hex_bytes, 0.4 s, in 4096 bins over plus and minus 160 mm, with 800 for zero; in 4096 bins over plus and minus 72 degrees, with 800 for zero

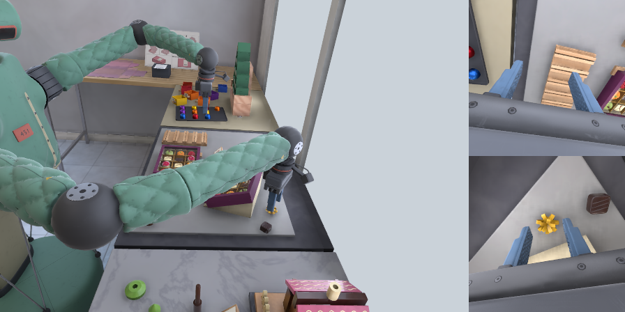R 173 557 692, 0 100 -1, -48 0 -88, 47. L -86 468 1204, 0 100 0, 5 0 -100, 70. Base. Camera 1428, 5 50 86, 100 -9 0

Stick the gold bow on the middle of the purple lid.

7E280489B80D7FF80E9298017FC8028008008005CA800800800
